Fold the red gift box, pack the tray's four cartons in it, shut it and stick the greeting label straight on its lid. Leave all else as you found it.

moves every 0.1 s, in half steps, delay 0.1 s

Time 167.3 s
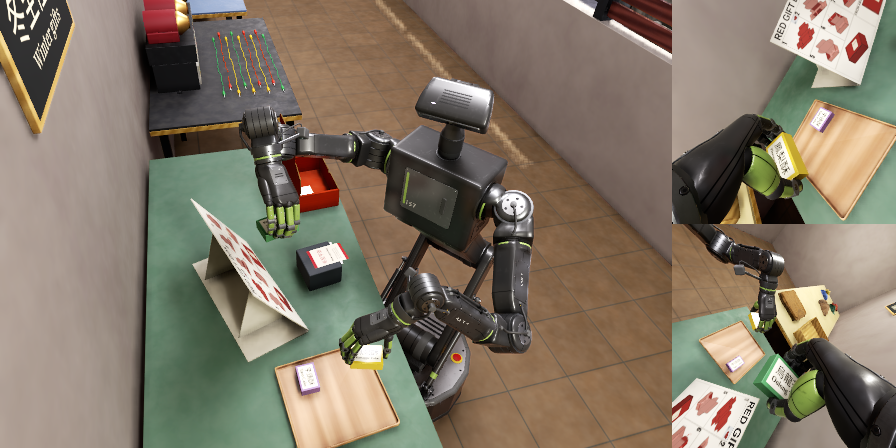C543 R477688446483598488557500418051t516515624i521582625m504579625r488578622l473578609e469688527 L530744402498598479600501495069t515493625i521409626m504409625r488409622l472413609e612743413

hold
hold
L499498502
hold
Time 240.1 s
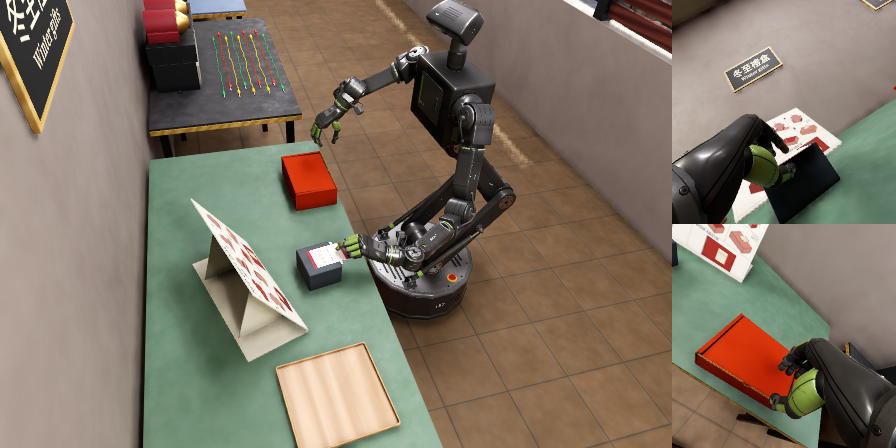C543 R503754628500600500405500469037t515521624i521573626m504573626r488573621l473575610e522747700 L516781513412547503547588498004t515467624i515439625m506457574r490459566l479461560e619780563

Lt500495500i501505500
Lt500495500i501505500
Lt500495500i501505500
Lt500495500i500505500
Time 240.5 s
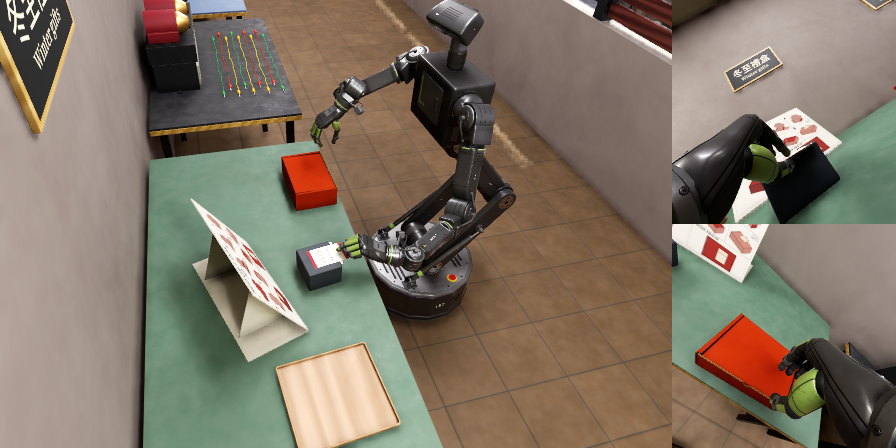C543 R503754628500600500405500469037t515521624i521573626m504573626r488573621l473575610e522747700 L516781513412547503547588498000t515462625i516445626m506457574r490459566l479461560e619780563

Lt500498499i500503499
Lt501494498i501507497m500500499r500500499l500500499
Lt501490496i502512495m500500497r500500497l500500497
Lt501490496i502512495l501500497
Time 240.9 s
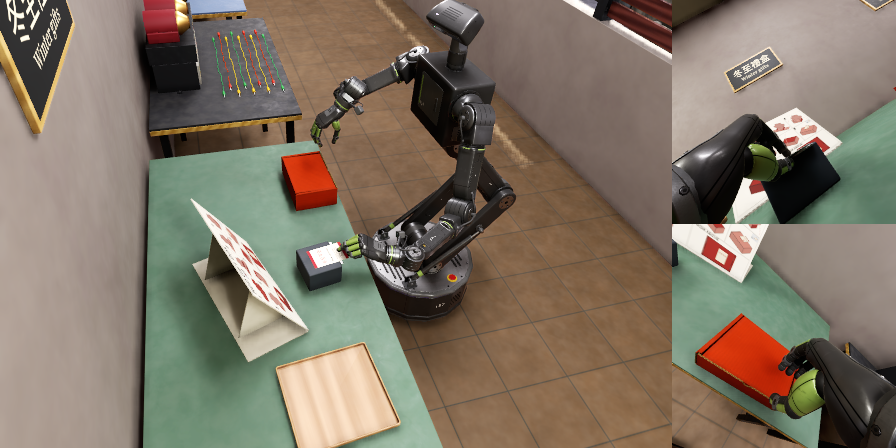C543 R503754628500600500405500469037t515521624i521573626m504573626r488573621l473575610e522747700 L516781513412547503547588498000t515460624i516446626m506457574r490459566l479461559e619780563

Lm500500497r500500497
Lm500500497r500500497l501499498
Lm500500497l500500498
L501498503500500500500m500500497r500500497l500500498
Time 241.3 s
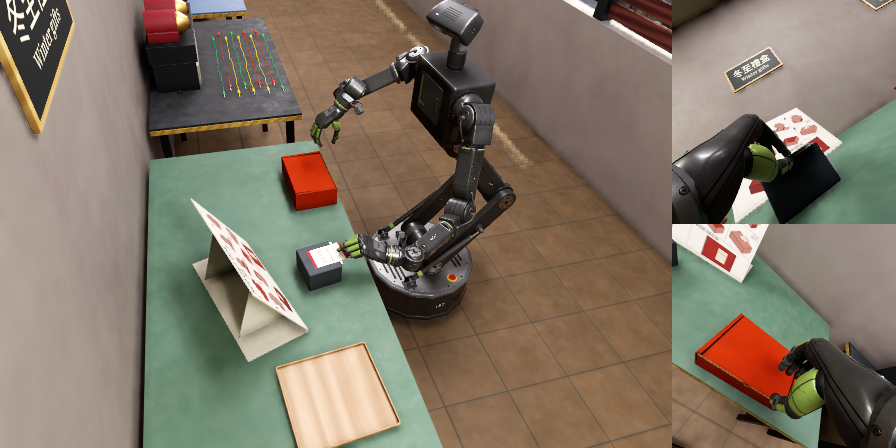C543 R502754628500600500405500469037t515521624i521573626m504573626r488573621l473575610e522747700 L516781513412547503547588498000t515459624i516446625m506456570r490460562l479460556e619780563

R498498503500498500500t500506500i500494500m500493500r500495500l500495500 L502490501501500503500m500500497l500500498
R480502514500486500500t500504500i500497500m500499500r500494500l500494500e493488533 L503456502502500513500m500500497r500499497l500499498
R462506527498472499500t501516496i500492498m500496498r500494500l500494500e489480565 L503416502501500523500
R455506534498466499500t500505500i500494500m500494500r500496500l500495500e494484572 L506394501500500532500m500500497l500499498
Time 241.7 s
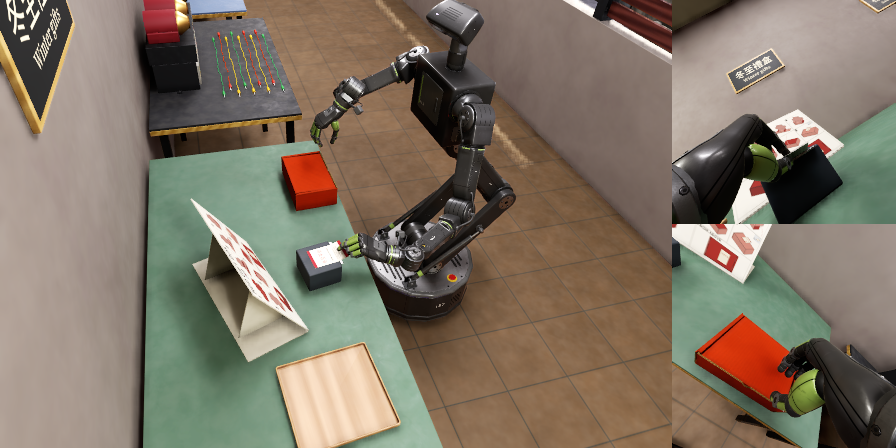C543 R500755629500600500407500463028t515526624i521568625m504570626r488568621l473570610e520744707 L516776513409542503542591499000t515458623i517448625m506456566r491459558l479460553e618780564

R455506534497464501500i500496500m500496500r500496500l500495500e501494563 L505394503501500535500m500499498r499499499
R453508531497464501500t500498502i500497501m500496501r500496500l500496500e504498555 L503406502502500538500
R453510531498464499500t501500500i500499500m500499500e506500547 L502422508503500539500
R455508532498464499500t501515495i499492497m500495498e509506537 L507444529506500538500m500499499r500499499l500499499
